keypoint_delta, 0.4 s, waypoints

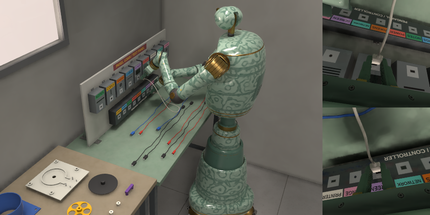R -58 1197 2239, -57 77 29, -45 1 -90, 20. L -117 1030 2124, -58 77 28, -44 -1 -90, 20. Base. Camera 1290, 0 51 86, 100 0 0

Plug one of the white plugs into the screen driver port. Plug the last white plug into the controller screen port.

R490499504492500484509499518 L492500504508501519491500484 B500500500
